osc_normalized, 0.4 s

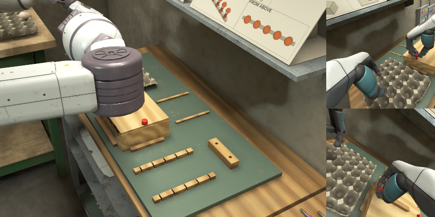R 749 71 141, 1 -1 -100, 100 -9 1, 8, tips 20 44 153, 30 74 154, 5 70 154. L 782 295 174, -4 -22 -98, -89 46 -7, 24, tips 21 -27 153, 22 -89 155, 8 -55 92. Base. Camera 258 -919 801, 47 66 -58, 83 -56 2

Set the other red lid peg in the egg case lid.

[-0.002, 0.001, -0.043, 0.000, 0.000, 0.000, 1.00, 0.000, 0.000, 0.000, 0.000, 0.000, 0.000, 0.000, 0.000, 0.000, 0.000, 0.000, 0.000, 0.000, 0.000, 0.000, 0.59, 0.000, 0.000, 0.000, 0.000, 0.000, 0.000, 0.000, 0.000, 0.000, 0.000, 0.000, 0.000]
